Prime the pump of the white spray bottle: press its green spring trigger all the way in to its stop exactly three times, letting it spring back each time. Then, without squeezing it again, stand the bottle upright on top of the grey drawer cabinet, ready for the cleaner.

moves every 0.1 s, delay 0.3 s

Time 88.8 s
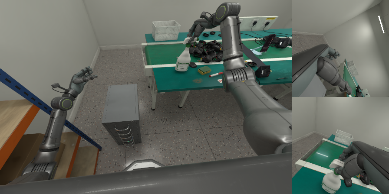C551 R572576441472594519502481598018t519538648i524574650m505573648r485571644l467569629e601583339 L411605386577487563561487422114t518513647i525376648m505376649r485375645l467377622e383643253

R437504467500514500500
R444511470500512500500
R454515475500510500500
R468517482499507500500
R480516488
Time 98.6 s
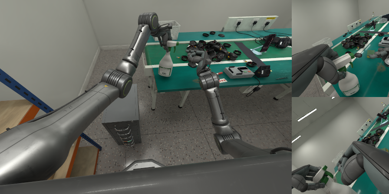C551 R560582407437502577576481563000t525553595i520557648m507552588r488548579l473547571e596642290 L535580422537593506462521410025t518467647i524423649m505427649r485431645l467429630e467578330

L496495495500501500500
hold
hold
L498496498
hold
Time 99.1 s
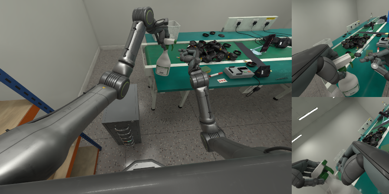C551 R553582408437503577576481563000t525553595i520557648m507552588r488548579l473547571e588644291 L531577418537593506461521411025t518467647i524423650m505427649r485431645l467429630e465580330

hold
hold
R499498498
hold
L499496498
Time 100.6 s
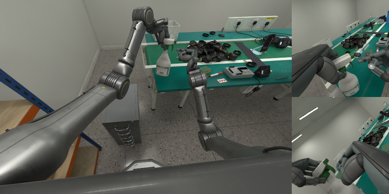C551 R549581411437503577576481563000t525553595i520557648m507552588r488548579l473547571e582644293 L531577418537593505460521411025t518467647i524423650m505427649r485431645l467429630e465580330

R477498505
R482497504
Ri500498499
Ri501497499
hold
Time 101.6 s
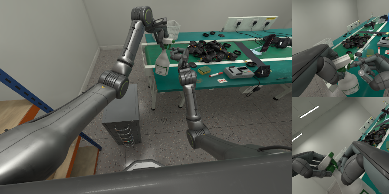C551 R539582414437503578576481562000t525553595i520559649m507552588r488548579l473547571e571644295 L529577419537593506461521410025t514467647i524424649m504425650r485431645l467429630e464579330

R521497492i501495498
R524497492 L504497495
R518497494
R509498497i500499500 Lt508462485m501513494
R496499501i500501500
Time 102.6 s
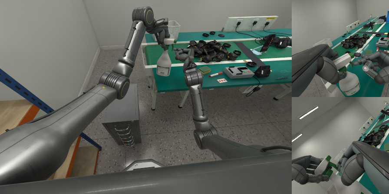C551 R545581413437503577576481563000t525552596i521553647m507552588r488548579l473547571e577644295 L530577418537593505460521411024t519468648i525424649m504428649r485431645l467429630e465580330

hold
R491497502
Lt504462485m502511496
hold
Ri500497499
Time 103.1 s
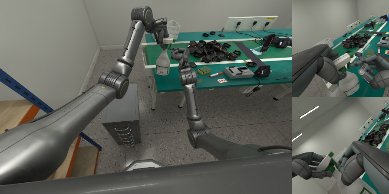C551 R540582414437503578576481562000t525552595i520560649m507552588r488548579l473547571e571644296 L529577419537593506461521410024t519468648i525424649m503428648r485431645l467429630e464579330

hold
R496496501i500497499
R503496498i500497499
R512496495
R520497492i500497499
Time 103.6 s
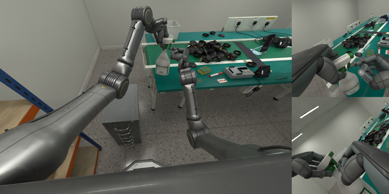C551 R539582414437503578576481562000t525552595i520559649m507552588r488548579l473547571e571644296 L529577419536593506461521410024t517467647i525424649m504427649r485431645l467429630e464579330

R523497491
R518497494
R509497497
R496498501i500501500
R485499503
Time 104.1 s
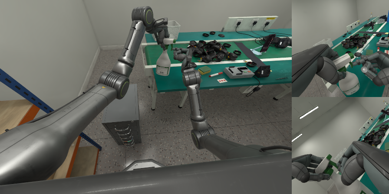C551 R545581412437502577576481563000t525552595i521556648m507552588r488548579l473547571e580644294 L531577418537593505460521411024t518468648i525424649m504427649r485431645l467429630e465580330

R478498505
R476498505
R478497504
R482497503i499503501
R487497502
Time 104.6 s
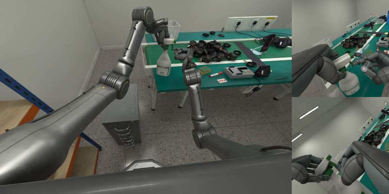C551 R543582413437503577576481563000t525552596i521555647m507552588r488548579l473547571e576644295 L530577418537593506461521411024t517468648i525424649m504427649r485431645l467429630e465580330

Ri499503501 Li499522492m501514494
hold
hold
hold
R505496498 Lt509462486
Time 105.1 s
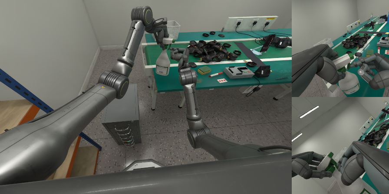C551 R539582414437503577576481562000t525552595i520558648m507552588r488548579l473547571e571644296 L529577419537593506461521410024t515467647i525425649m504426650r485431645l467429630e464579330

R516497495 L504497494
R531497491 L497497491499499499500
R542497487i500499500 L486497488499497499500
R553498485 L470497484499494500500
R560498483 L454497481500492500500
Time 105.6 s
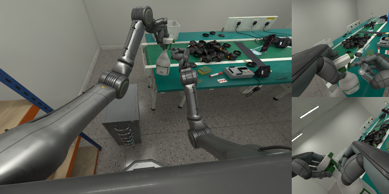C551 R542581413437502577576481563000t525552595i520558649m507552588r488548579l473547571e577644295 L530577419537593506461521410024t518467648i526424649m504427649r485431645l467429630e465580330

R563498484 L441498478499490501500
R561498485 L433499475499488501500
R552498488 L429501473499488501500t503462485i498523491m501512495
R541498490 L428503472498488501500
R526498493 L428505472498488501500
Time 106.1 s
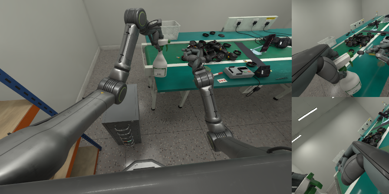C551 R563581408436502577576481563000t525552595i520557648m507552588r488548579l473547571e606639288 L516577413536593509469521407024t520467648i526424649m504428649r485431645l467429630e458591327

L428508473498488501500
L428512473498489501500
L429516473498489501500
L431522473498490501500
L434527474499490501500
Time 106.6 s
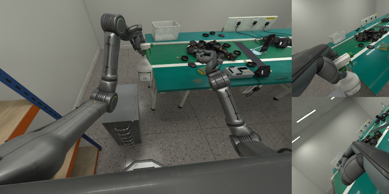C551 R577581406436503577575481563000t525552595i520557648m507552588r488548579l473547571e620633283 L489580403534593513485519403024t520467648i526424649m504428649r485431645l467429630e444604324

L438535476499491501500
L442541477499491501500
L447549480498492501500t502462485m502512494
L454554482499493501500
L464556485499494501500
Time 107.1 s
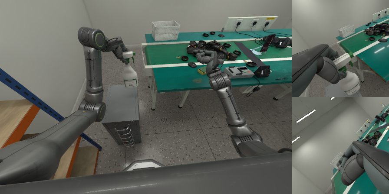C551 R577581406436503577576481563000t525552595i520557648m507552588r488548579l473547571e621633283 L464591394531594517499518402024t520467648i526424649m504428649r485431645l467429630e427618315

L473555488499495501500
L482549491
L488541494500498500500
L493531496500498500500
L496522497
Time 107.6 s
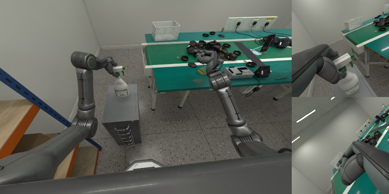C551 R577581406437503577576481563000t525552595i520557648m507552588r488548579l473547571e621633283 L449613389528594518507517402024t519467648i526424649m505427649r485431645l467429630e420633299

L498514498
L499508498
hold
hold
hold
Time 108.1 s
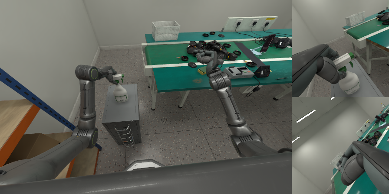C551 R577581406437503577576481563000t525552595i520557648m507552588r488548579l473547571e620633284 L446625388528594518509516402024t519467648i526424649m505427649r485431645l467429630e421638292

hold
hold
L499503499t502472491i498518494m500510496
L499503498t500490498i499506499m500503499
Lt500501500i500499500m500499500
Lr500499500l500499500
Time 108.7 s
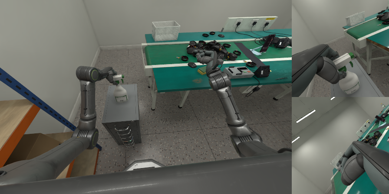C551 R577581406437502577576481563000t525552595i520557648m507552588r488548579l473547571e620633284 L446625388528594518509517402024t519467648i526424649m505427649r485431645l467429630e421638293

L498502498m500499500r500498500l500498500
Lt499501500i500500499m500499500
L499497498t499503500i500498500m500497500r500496500l500496500
L499494499t499506500i499495500m500493500r500492500l500491500
L499487499t499507500i499491500m500490500r500489500l500488500
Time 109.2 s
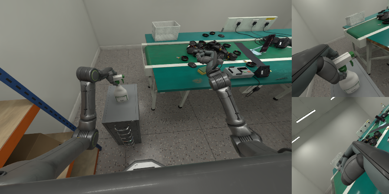C551 R577581406437503577576481563000t525552595i520557648m507552588r488548579l473547571e620633284 L446626388528594518509516402029t519469648i527421650m505425649r485429645l467427630e421638292

L499480499t499507500i498488499m500489500r500488500l500486500
L499469499t500508500i499488499m500489500r500487500l501486500
L499459499t500509500i500490500m500489500r500486500l501487500
L499448499t500510500i500492500m500489500r500486500l501491500
L500442499i500497500l500495500
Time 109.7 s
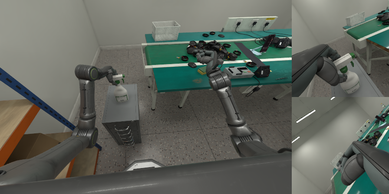C551 R577581406437502577576481563000t525552595i520557648m507552588r488548579l473547571e620633284 L446621388528594518509516402052t518478648i525407649m505411649r485414645l467410630e420636295

L500443499i500499500l500495500
L500449499
L499460499l500498500
L499470499
L499482499
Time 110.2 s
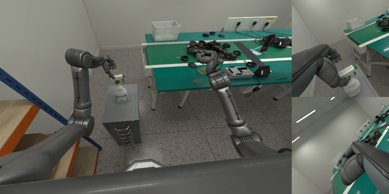C551 R577581406437502577576481563000t525552595i520557648m507552588r488548579l473547571e620633284 L446601388528594518509516402070t518488648i525401649m505400649r485400645l467398630e415624307

hold
hold
hold
hold
L499499498
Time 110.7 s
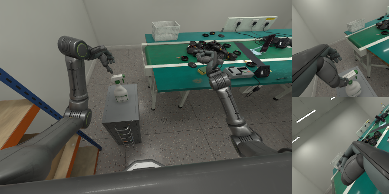C551 R577581406437502577576481563000t525552595i520557648m507552588r488548579l473547571e620633284 L446593388528594518509516402070t518488648i525401649m505400649r485400645l467397630e413619312

hold
hold
L499499499
hold
hold
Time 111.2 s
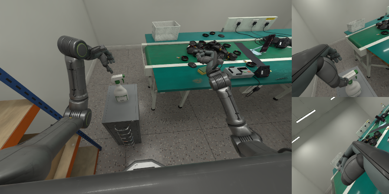C551 R577581406437502577576481563000t525552595i520557648m507552588r488548579l473547571e620633284 L446593387528594518509516402070t518488648i525401649m505400649r485400645l467397630e413619312

hold
hold
hold
hold
hold
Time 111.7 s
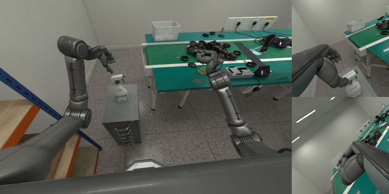C551 R577581406437502577576481563000t525552595i520557648m507552588r488548579l473547571e620633284 L446593387528594518509516402070t518488648i525401649m505400649r485400645l467397630e413619312

done
